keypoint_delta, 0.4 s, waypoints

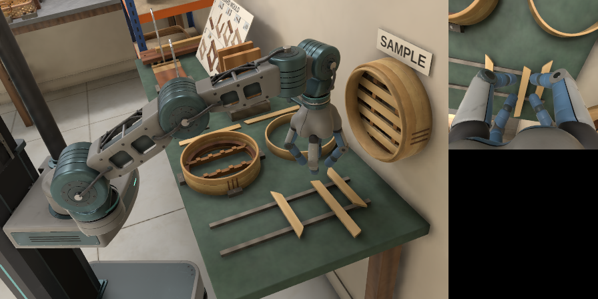R 130 617 744, -1 100 0, 96 1 -27, 40, tips 0 -30 157, 30 0 157, 0 30 157, -30 0 158. Base. Camera 720, -9 59 80, 99 15 0

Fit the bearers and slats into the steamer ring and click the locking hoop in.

R529532481511501507496500491i500500500m500500500r500500500 B500500500
